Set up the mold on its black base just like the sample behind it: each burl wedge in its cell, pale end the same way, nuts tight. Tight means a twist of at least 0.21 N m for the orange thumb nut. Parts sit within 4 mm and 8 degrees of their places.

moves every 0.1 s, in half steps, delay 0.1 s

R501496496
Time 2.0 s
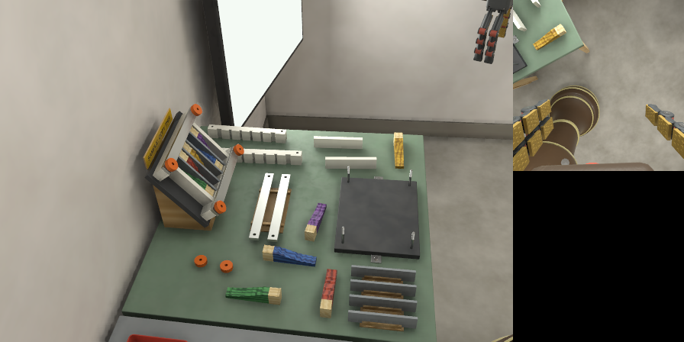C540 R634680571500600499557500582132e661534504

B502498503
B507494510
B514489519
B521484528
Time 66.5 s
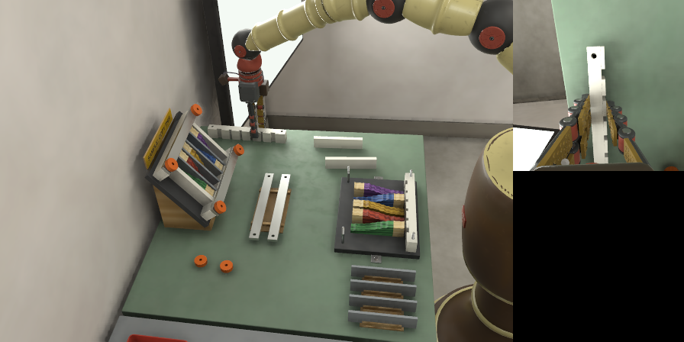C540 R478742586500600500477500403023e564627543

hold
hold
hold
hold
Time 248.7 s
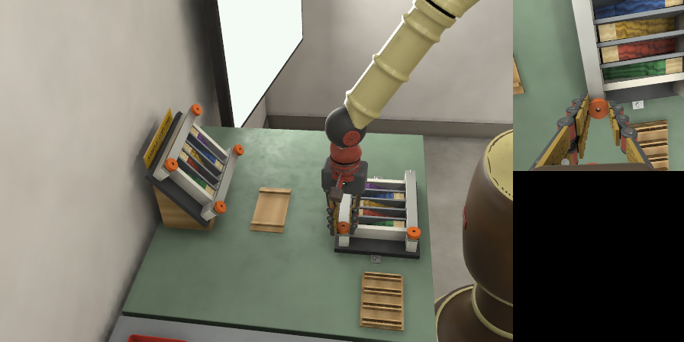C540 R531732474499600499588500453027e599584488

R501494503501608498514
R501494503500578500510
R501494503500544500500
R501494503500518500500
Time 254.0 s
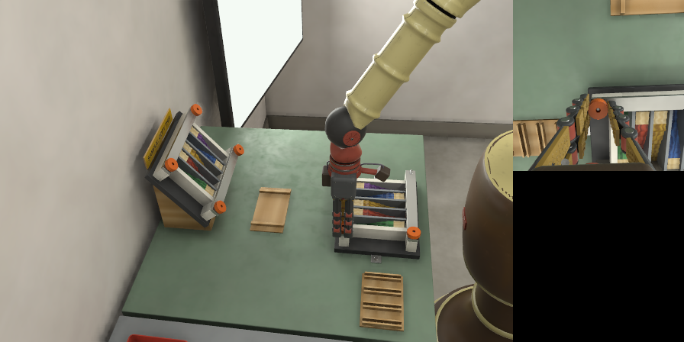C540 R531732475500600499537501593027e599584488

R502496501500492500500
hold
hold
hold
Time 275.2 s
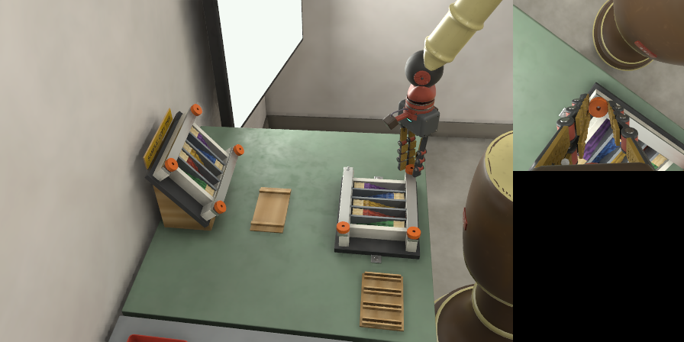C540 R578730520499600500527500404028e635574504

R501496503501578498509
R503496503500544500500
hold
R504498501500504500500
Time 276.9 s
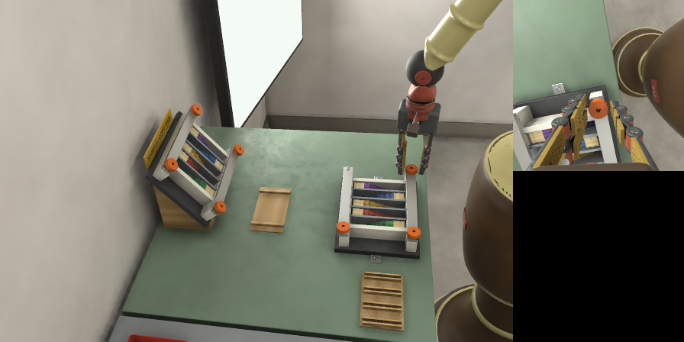C540 R579730521500600500599500489037e634574504

R502498501500378500500
R502498501500378500500
R501498503500378500500
R502498501500378500500
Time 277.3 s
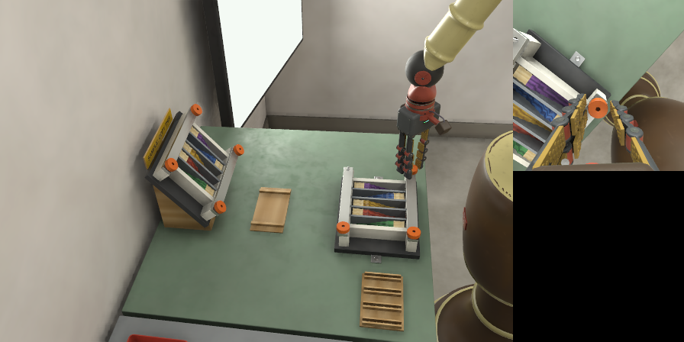C540 R579730521500600499571500570037e634574504

R502498501500378500500
R502498501500376500500
R502498501500376500500
R502498501500378500500
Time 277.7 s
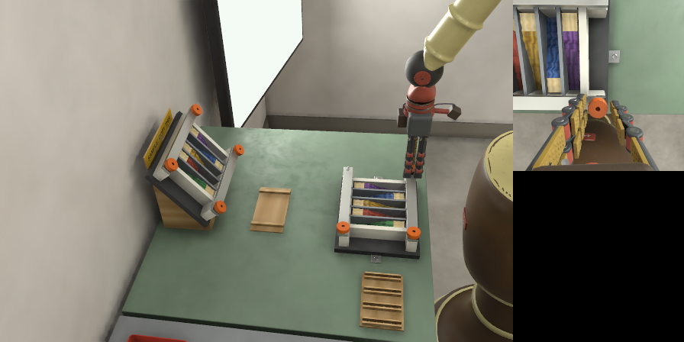C540 R579730522501600500490500599037e634574504

R500498500500378500500
R500498500500378500500
R500496500500378500500
R502496501499378502500
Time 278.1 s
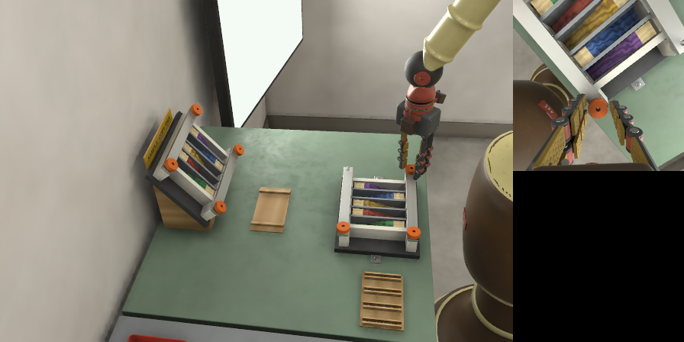C540 R578730521501600500416501555037e633573504

R502496501499376502500
R502496501500378500500
R501496503500378500500
R502498501500378500500
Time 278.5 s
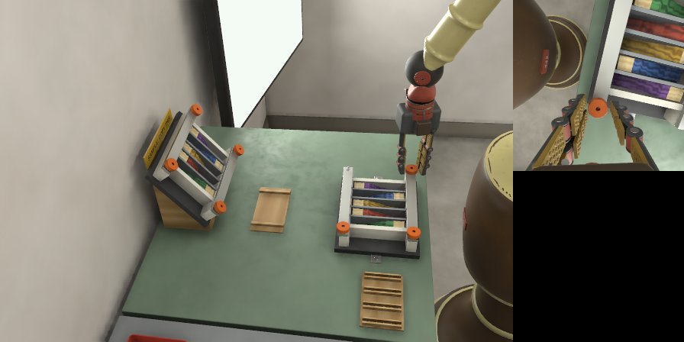C540 R578730521500600501405501469037e634573504

R502498501500384500487
R502498501500416500500
R502498501500454500500
R502498501499482502500
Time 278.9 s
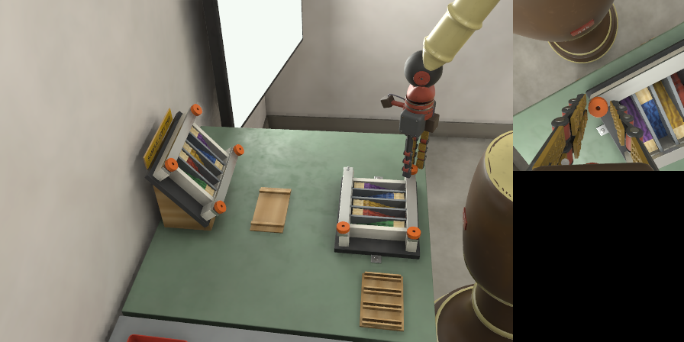C540 R578730521500600501448501415037e633573504

hold
hold
hold
hold
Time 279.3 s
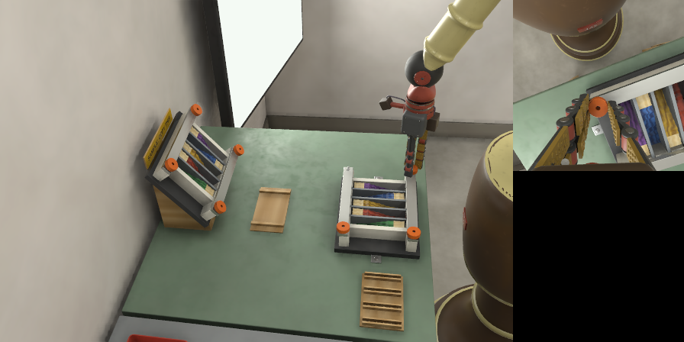C540 R578730521499600500452500412028e634573504

R502496501500500500494
hold
hold
R502496501500546500500
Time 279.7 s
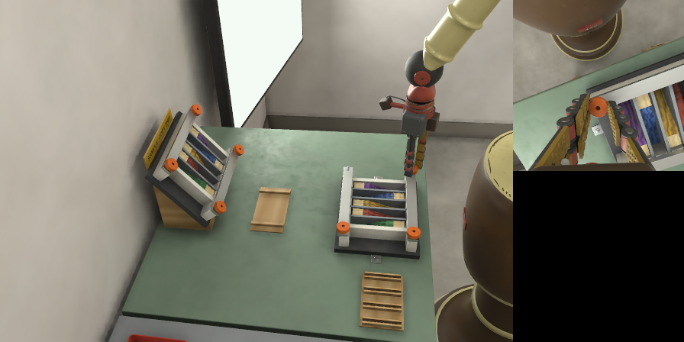C540 R578730521499600500452500412027e634573504

R504496501500592500500
R504498501500614500500
R502498501500614500500
R502498501500614500500
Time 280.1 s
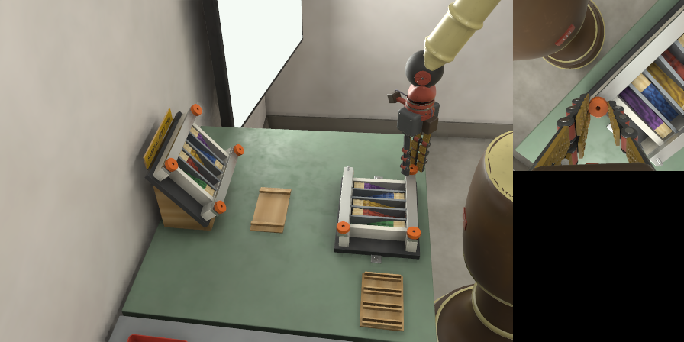C540 R578730521500600501409500458027e634573504

R502498501498614499500
R500498500498614499500
R500498500500614500500
R500498500500614500500
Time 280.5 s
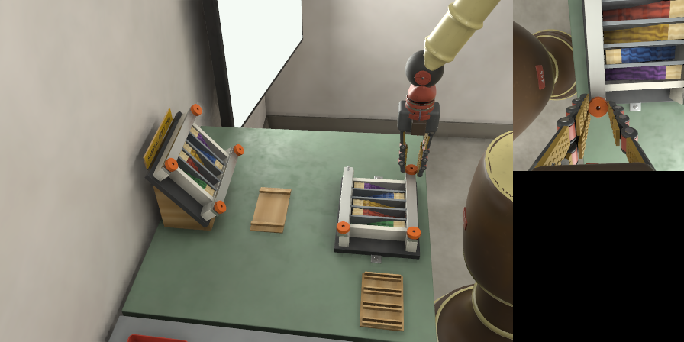C540 R578730522500600500408500539027e633573504

R500496500500614500500
R498496499500614500500
R498498499499614502500
R497498501499614502500
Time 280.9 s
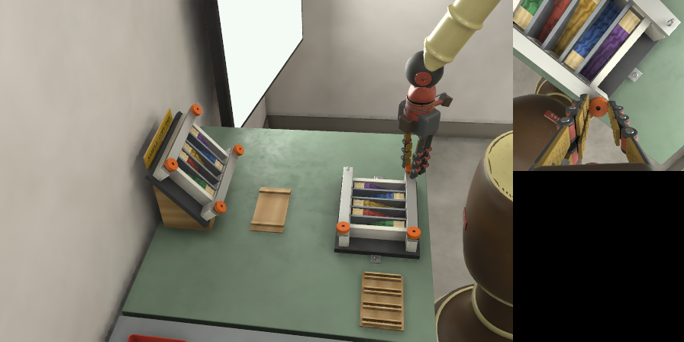C540 R579730522502600500466500594027e633573504

R497498501499614502500
R497498501499614502500
R497498503499614502500
R497498503501614503500
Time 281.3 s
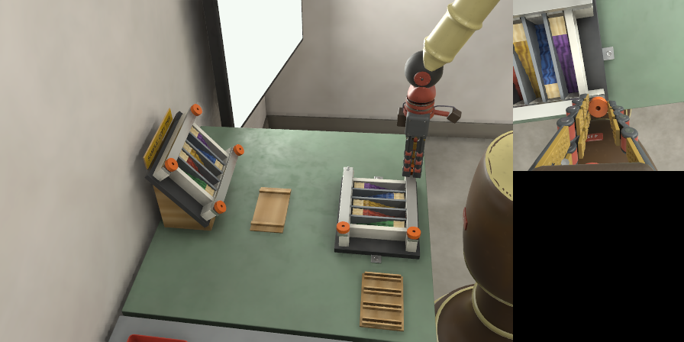C540 R579730521501600499537500593027e633573505

R499498504501614503500
R499498504501614503500
R498498506502616501500
R499498504502614501500
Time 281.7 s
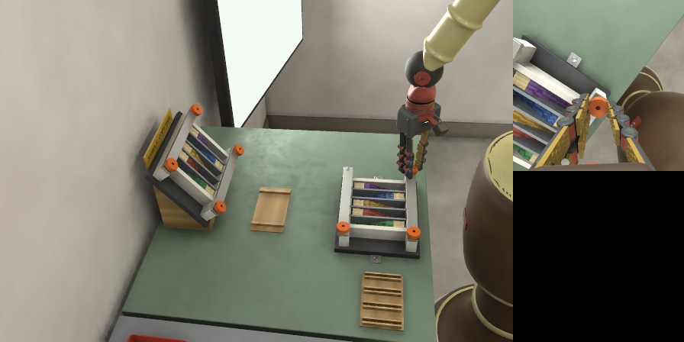C540 R579730521500600499597500525027e632573505

R500498504502614501500
R500498504502614501500
R500496504502614501500
R500496504502614501500
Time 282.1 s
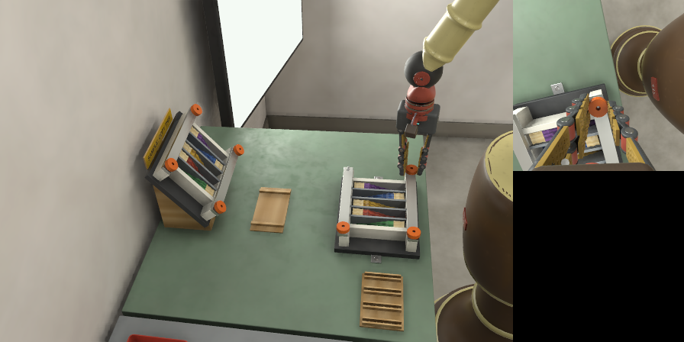C540 R579730520500600499584500446027e633573505

R500496504502614501500
R500496504502614501500
R500496504502608501515
R501496503502578501509
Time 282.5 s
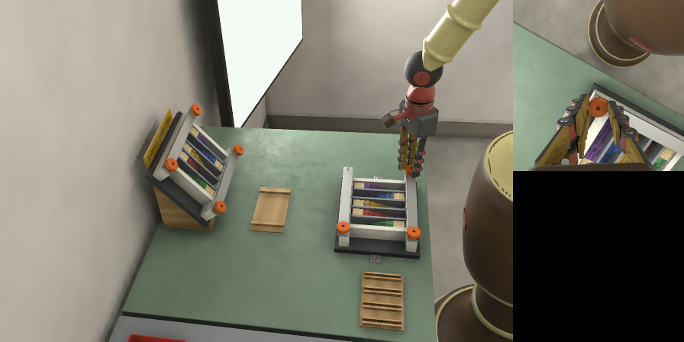C540 R578731520499600500527500404027e633573505

R501496503502544501500
hold
R502496501500504500500
hold
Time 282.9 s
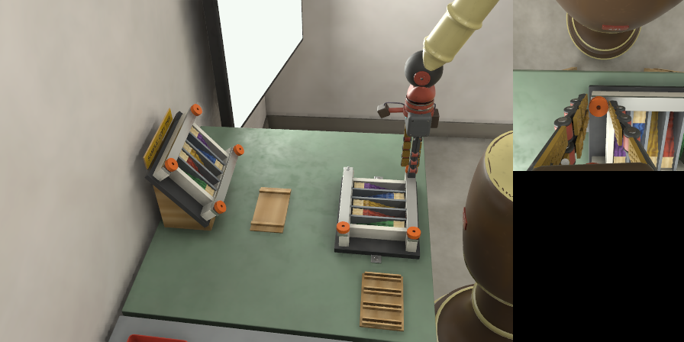C540 R578730521499600500488500401037e633573505

hold
hold
hold
R504498501500454500500
R504496501500408500500
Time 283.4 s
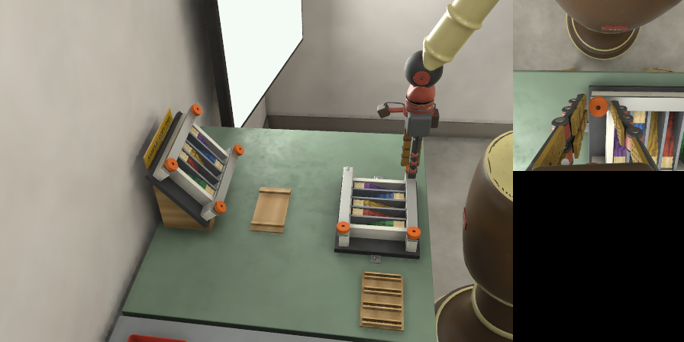C540 R578730520499600500500500400037e633573505

R502496501500388500500
R502498501500386500500
R502498501500386500500
R504498501500386500500
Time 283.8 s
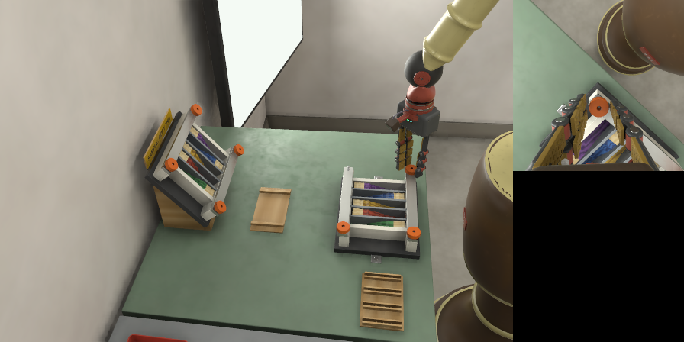C540 R579730521500600500573500432037e633573505

R504498501500386500500
R504498501500386500500
R501498503500386500500
R501498503500386500500
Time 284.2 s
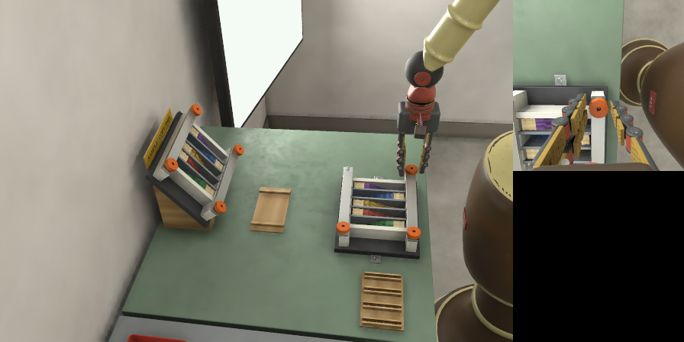C540 R579730521500600500600500508037e633573504

R501498503498386499500
R502498501498386499500
R502498501500386500500
R504498501500386500500
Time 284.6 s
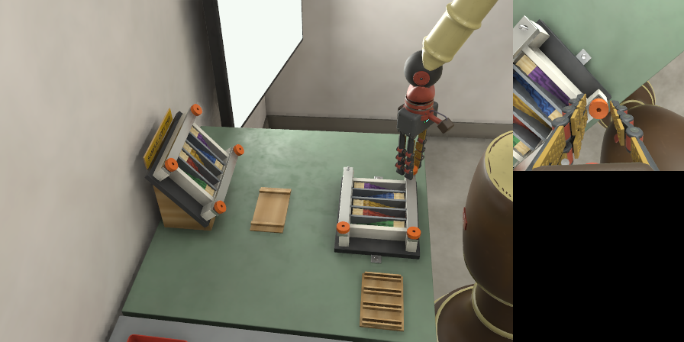C540 R579730522500600499569500572037e632573505

R504496501500386500500
R502498501500386500500
R502498501499386502500
R502498501500386500500
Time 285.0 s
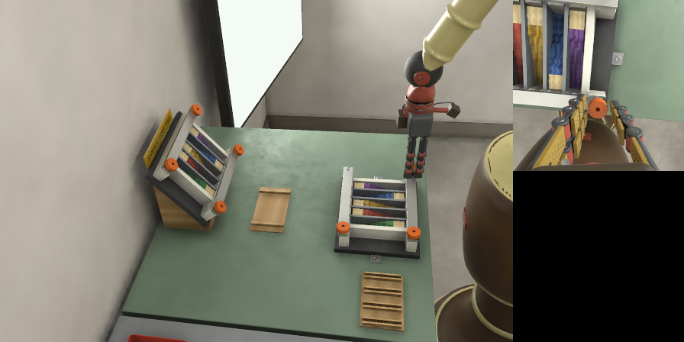C540 R578731522501600500483500599037e632573505

R502496501500386500500
R500498500500386500500
R502498501500386500500
R502498501500386500500
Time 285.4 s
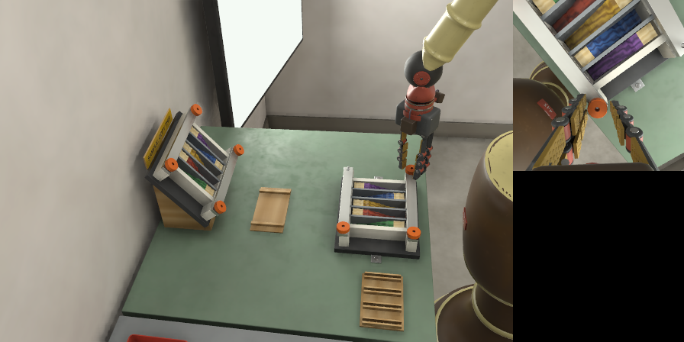C540 R578731522501600500416501554037e632573505

R504496501500386500500
R502498501499386502500
R502498501499386502500
R502498501500386500500
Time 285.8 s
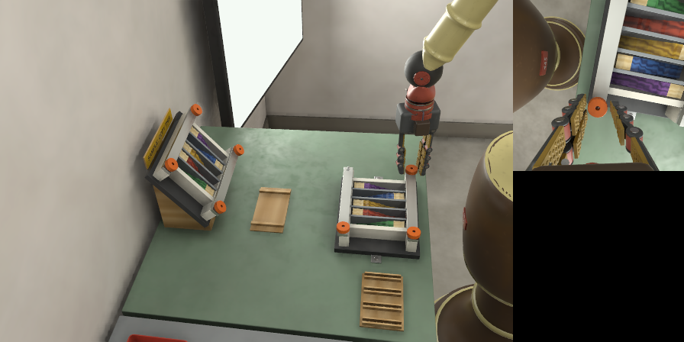C540 R578731521500600500403500474037e632573505

R502498501500386500500
R502498501500392500487
R504498501500422500500
R504496501500458500500
